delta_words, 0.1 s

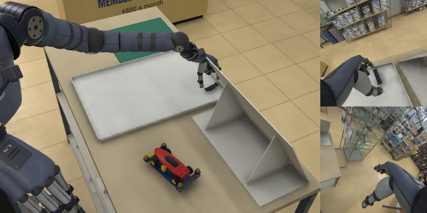R -189 542 341, 0 100 0, 90 0 -43, 96, tips 15 -12 123, 21 106 124, 4 106 125, -13 107 122, -28 104 102. L 196 959 1126, 18 95 -25, -81 0 -58, 46, tips 15 -5 125, 16 -88 126, 6 -44 75, -10 -40 67, -22 -39 60. Base. Camera 1010, 0 70 71, 100 0 0

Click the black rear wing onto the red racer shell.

R left 1t500500500 L right 8 down 2 away 3 ccw 1 close 1t500500500i500500500m500500500r500499499l500500500 B500500500
